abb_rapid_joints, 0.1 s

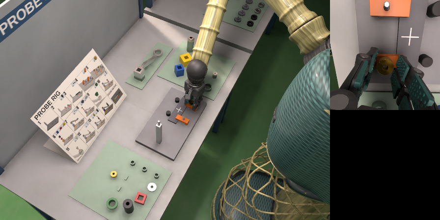R joints 116 36 40 130 86 52 -157, 530 -140 62, 0 0 -100, 89 -45 0, 35. Torso joints 748. Base. Camera 401 727 1281, 16 -53 -83, -95 -31 1
MoveAbsJ [116.0,36.2,40.4,130.3,85.5,51.6,-157.1], vmax, fine, tool0;
g_MoveTo 34.8;
Set_torso [748.3];
Set_base [0.0,0.0,0.0];

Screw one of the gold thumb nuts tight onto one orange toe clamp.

MoveAbsJ [116.1,36.2,40.4,130.3,85.6,51.7,-157.1], vmax, fine, tool0;
g_MoveTo 12.9;
Set_base [-0.1,0.0,0.0];
